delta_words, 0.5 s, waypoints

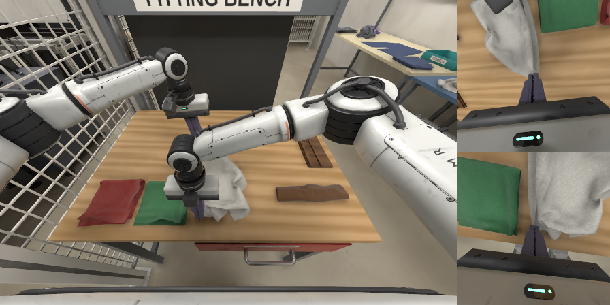R -92 491 172, -1 99 -12, 100 1 1, 2. L -109 392 409, 11 99 3, -99 11 -1, 2. Base. Head 0 49. Camera 1373, 0 75 66, 100 0 0

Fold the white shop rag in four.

R right 12 up 47 near 5 tipright 1 close 1 L right 12 up 25 away 5 tipaway 0 close 1 B500500500 E500500
